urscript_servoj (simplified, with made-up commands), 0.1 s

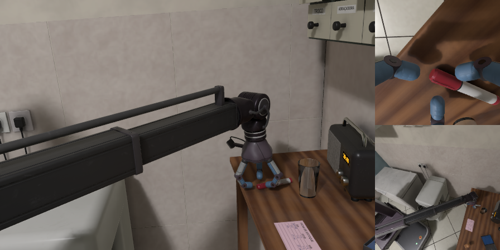R joints -49 271 271 -1 -84 26, 712 759 15, 7 7 -100, 92 39 9, 43, tips 0 -30 133, 26 15 132, -26 15 132. Torso joints 498. Camera 629 -130 488, -13 95 -30, 99 11 -7
servoj([-0.8569, 0.271, 0.271, -0.0131, -1.4723, 0.4581])
rq_move(177)
set_thumb([0.000, -0.030, 0.133])
set_index([0.026, 0.015, 0.132])
set_middle([-0.026, 0.015, 0.132])
set_torso([0.498])

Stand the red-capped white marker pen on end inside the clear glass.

servoj([-0.8560, 0.274, 0.274, -0.0105, -1.4880, 0.4623])
set_thumb([0.000, -0.031, 0.133])
set_index([0.026, 0.016, 0.132])
